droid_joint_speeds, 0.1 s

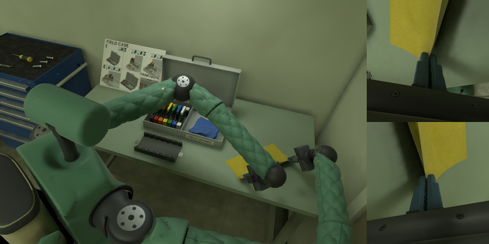R joints 86 62 -91 87 -64 60 39, 881 -420 882, 23 55 -80, 30 75 59, 2. L joints 105 -18 -111 80 97 -102 71, 639 -323 883, 22 55 -81, -30 -75 -59, 2. Torso joints 565. Base. Camera -61 -563 1835, 54 50 -68, 70 -72 3

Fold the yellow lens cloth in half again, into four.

[0.00, 0.00, 0.00, 0.00, 0.00, 0.00, 0.00, 1.00, 0.00, 0.00, 0.00, 0.00, 0.00, 0.00, 0.00, 1.00, 0.000, 0.000, 0.000, 0.00]
